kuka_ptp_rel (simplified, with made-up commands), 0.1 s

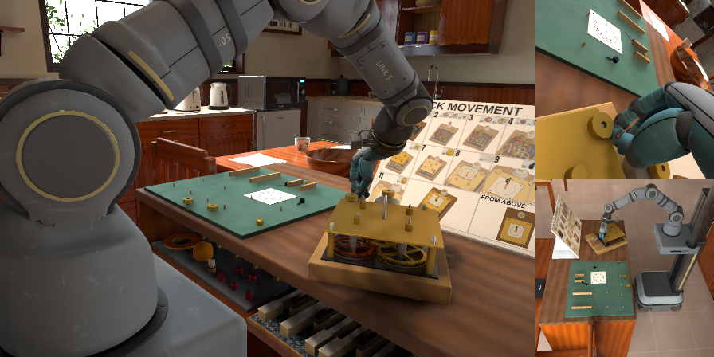R joints 10 46 11 76 36 45 -86, 600 70 97, 1 0 -100, 52 85 1, 0, tips 18 42 98, 20 46 105, 4 37 99. Torso joints 592. Base. Camera -28 -344 323, 65 71 -26, 74 -67 1

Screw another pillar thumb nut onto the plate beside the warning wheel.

PTP_REL {A1 -0.03, A2 0.05, A3 -0.02, A4 -0.08, A5 -0.02, A6 0.02, A7 0.04}
GRIP(0.4)
SET_thumb({thumb_x -4.9, thumb_y 1.1, thumb_z 0.4})
SET_index({index_x 0.1, index_y 0.7, index_z 2.0})
SET_middle({middle_x 0.0, middle_y -1.7, middle_z 0.9})
